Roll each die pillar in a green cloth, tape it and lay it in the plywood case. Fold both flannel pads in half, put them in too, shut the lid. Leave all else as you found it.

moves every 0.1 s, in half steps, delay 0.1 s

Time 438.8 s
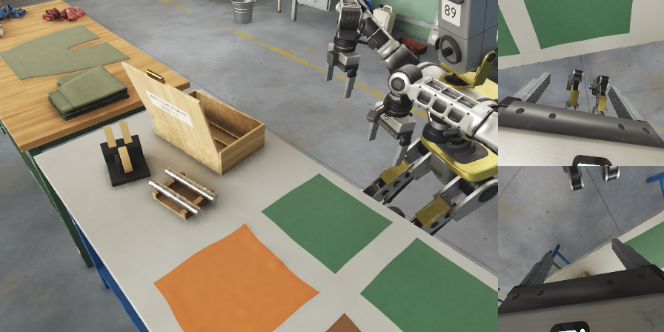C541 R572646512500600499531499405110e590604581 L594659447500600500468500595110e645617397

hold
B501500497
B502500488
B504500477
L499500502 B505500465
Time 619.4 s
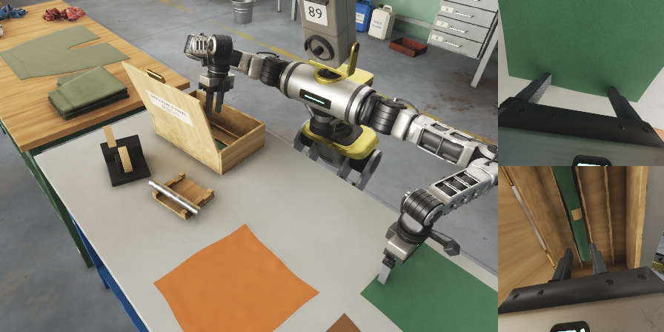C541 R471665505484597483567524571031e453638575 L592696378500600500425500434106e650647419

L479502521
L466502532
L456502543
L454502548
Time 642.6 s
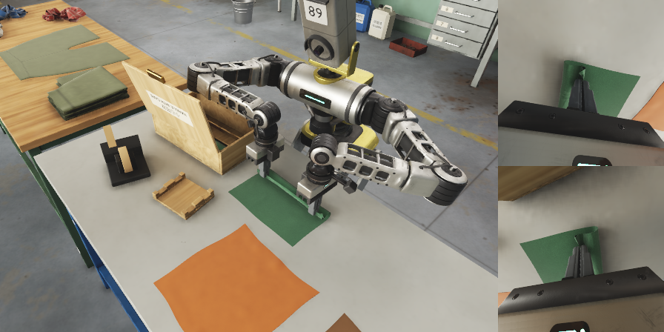C541 R513691458500600500575500566002e463636510 L546691419500600499425500434002e615649404

R497498496500500500513 L497500496501500498513
R496500496 L496502496500500500500
R494498495500500500505 L494500495499500502505
R494498495 L494496495
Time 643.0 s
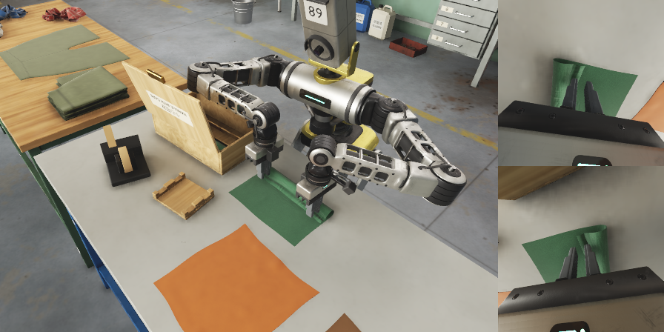C541 R512691457500600500575500566020e463636510 L545691418501600500425500434020e614649404

R496494496 L494492495500500500500
R496484496e504486500 L495484497
R497476496 L496476498
R499476497498500499500 L498476499502500501500
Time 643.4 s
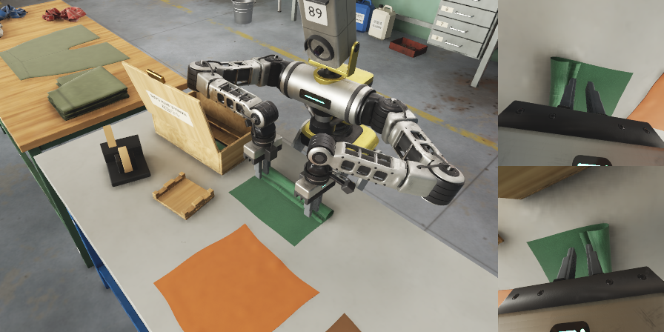C541 R511688456500600500575500566020e463635510 L544689417501600500425500434020e613649404

R501482498496500498500 L499482502503500504500
R512488499492500494500 L503488513508500506500
R526492502487500489497 L506492523513500511497e525498503
R534494503487500487500 L510496534514500512500e531500504
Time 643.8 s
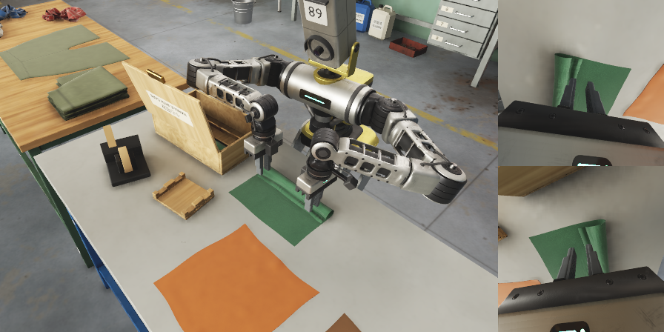C541 R512685456503600496575500566017e463633511 L544685419497600504425500434020e614648404

R538496505487500487500 L513498538513500511500
R537500507487500489500 L514500536513500511500
R531502509491500491500 L514500529511500510500
R526504511493500492500 L514504525509500509500
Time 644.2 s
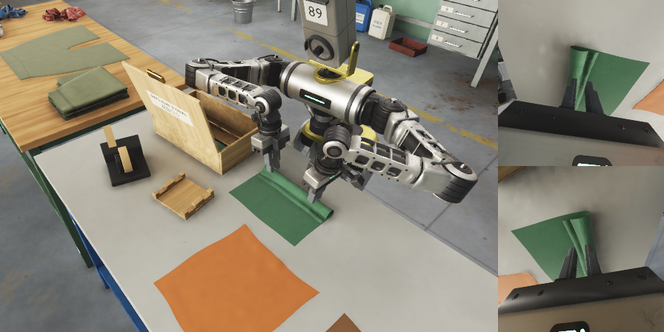C541 R520684457511598486575500566017e461635513 L547684427489598513425500434017e621648405

R522506509493500492500 L514506522510500507500
R518506509492500494500 L509508518508500506500
R513506506496500496500 L507506512504500504500
R507504504 L504504506
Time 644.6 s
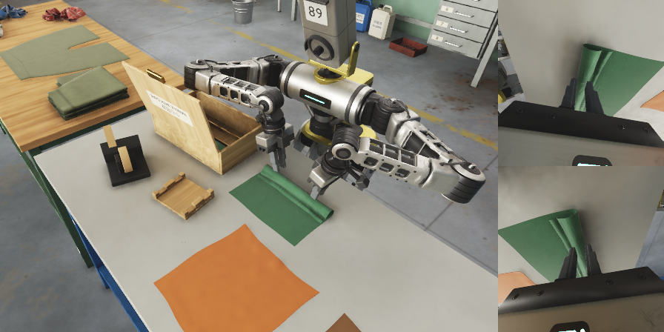C541 R525685459516597481575500566017e460636515 L549686431484597519425500434017e627650407

hold
hold
hold
R503502504 L504502502
R505504507498498499500 L506504505
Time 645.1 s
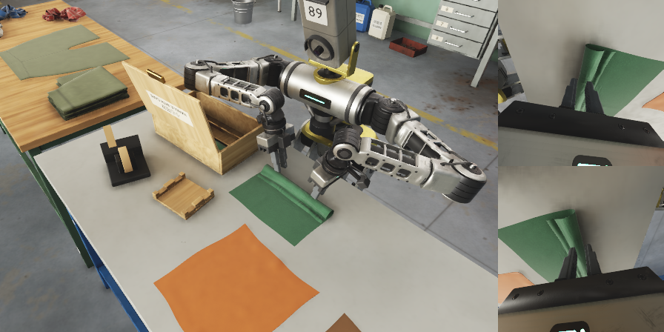C541 R525686459517597481575500566017e460637515 L550686431483597519425500434017e628650407

R507508508 L507506508
R507510508 L509508509502500501500
R506510505 L508508506
R504508504 L504508502
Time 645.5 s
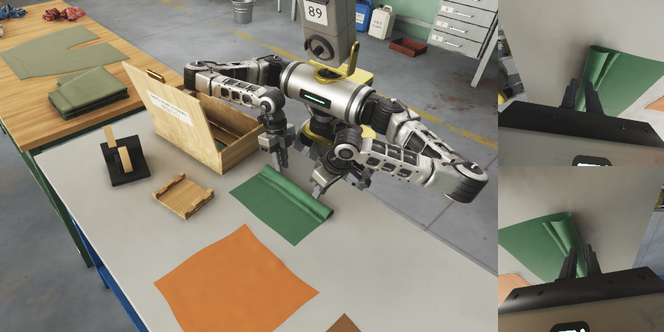C541 R527687461517596480575500566017e460638515 L551687433483597520425500434017e629651408

R501508503 L500508500
R500508500 L501508503
R500506500 L501506503
R500506500 L498504499
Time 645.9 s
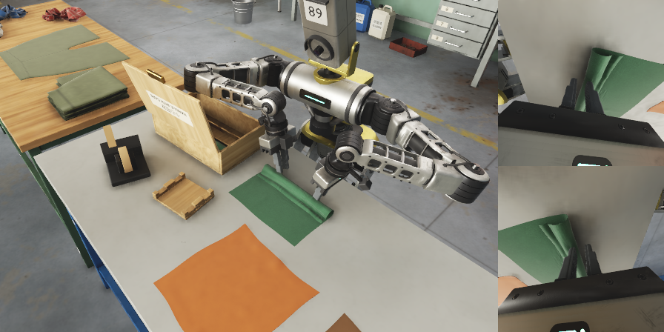C541 R527689461517596480575500566017e460638515 L552689433483596520425500434017e630651408

R496506496 L494504495
R491504491 L491504491
R487504489 L489504490
R487504489 L487504489
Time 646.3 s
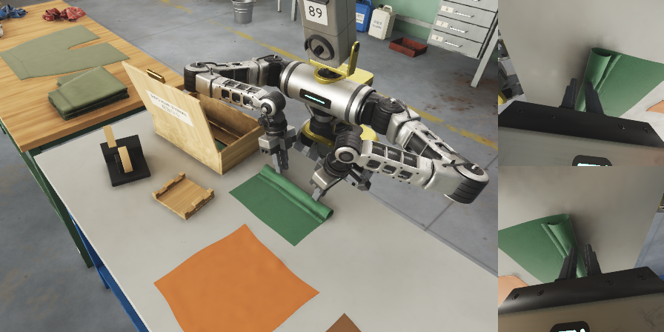C541 R526689460517596480575501566017e460639515 L551689433482596520425500434017e629651408

R487504489e498498504 L488504488
R487504489 L488504488
R487504489 L487504489
R487504489 L487504489
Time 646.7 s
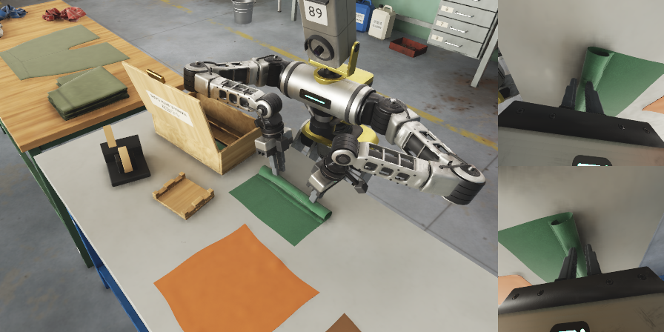C541 R524689458517596480575500566017e459638515 L548689431482596520425500434017e627652407

R487506489 L490504488
R487506489 L489504490
R489506490 L487504489
R489506490 L487506489
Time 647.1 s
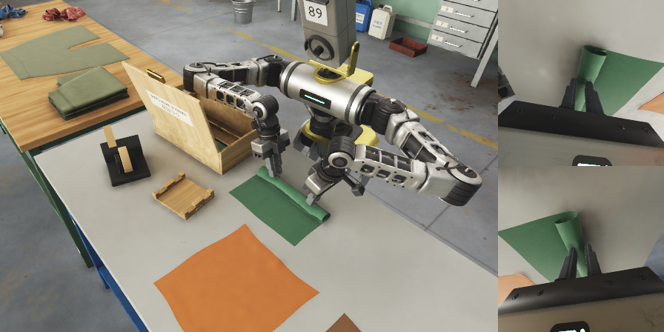C541 R521689456517596480575500566017e459639516 L546689428482596520425500434017e625652406

R487504489 L489504490
R487502489 L490500488500500500497
R486502488500500500497 L488500488500500500509
R487500489500500500509 L487500487
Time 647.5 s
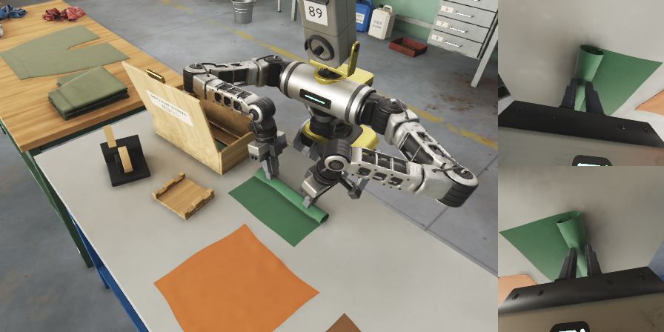C541 R519689454518596480575500566017e459640516 L543689426483596520425500434014e623652406

R486502488 L486502488
R487502487 L487502489
R487502487499500502500 L487502489
R487504487 L487504489
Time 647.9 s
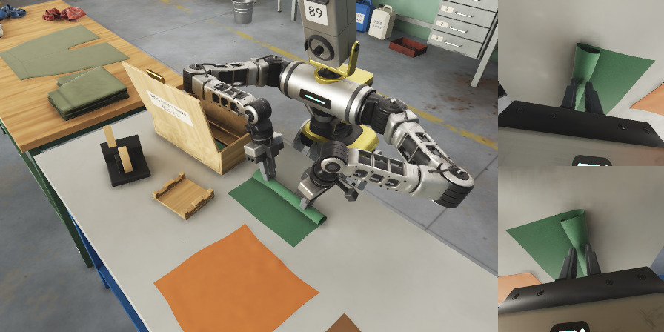C541 R516689452518596481575499566016e459640516 L541689424483596520425501434016e620652405

R488506488 L487504489
R487506489 L487504489
R487506489 L487504489
R488506488 L489504490
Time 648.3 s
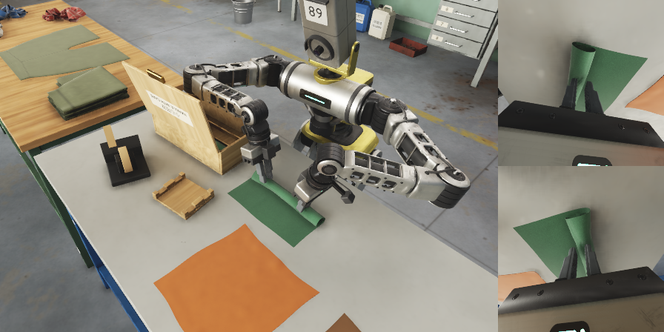C541 R514689449517596480575500566016e459641516 L538689421483596520425500434016e617652405

R488508488 L489506490e492494498
R489508490 L489506490
R494508495 L492506494
hold
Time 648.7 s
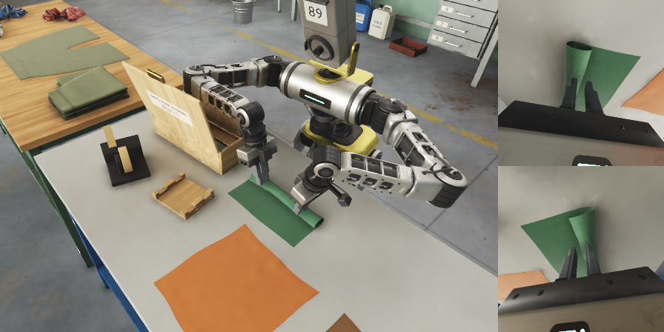C541 R511689447517596480575500566016e459641516 L536689419483596520425500434016e615651404

hold
hold
L502494501
L504486504
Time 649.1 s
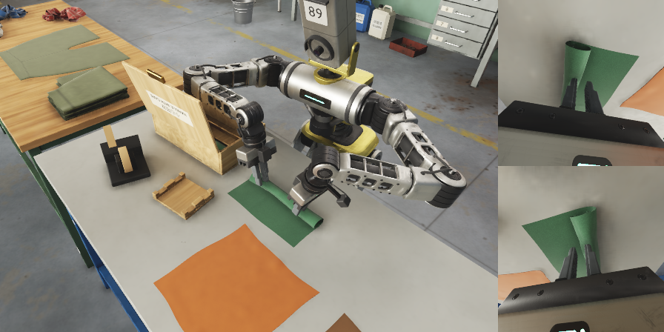C541 R511689447517596480575500566016e459641516 L535689419483596520425501434016e615651404

R500506500 L515486514
L527490522
L535496528
L532502529
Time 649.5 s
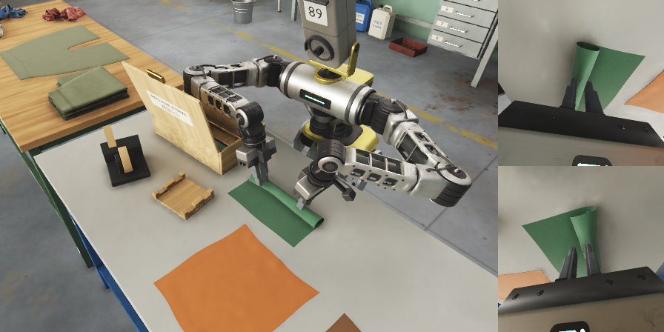C541 R511689447517596480575500566016e459641515 L539686422483596520425500434016e618651405

L520510519
L508514506
L502514501
L500510500
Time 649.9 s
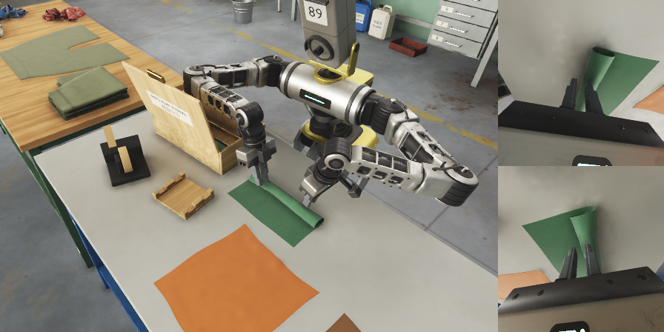C541 R511689447517596480575500566016e459641516 L543688426483596520425500434016e622651406

R502498501
R504488504
R516486512e501484503
R528490525
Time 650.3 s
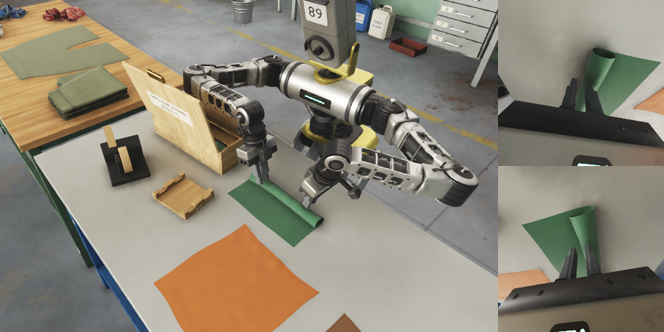C541 R511687448517597480575500566016e459641515 L543689426483596520425500434016e623652406

R534498530
R532502529
R522508518
R508512506
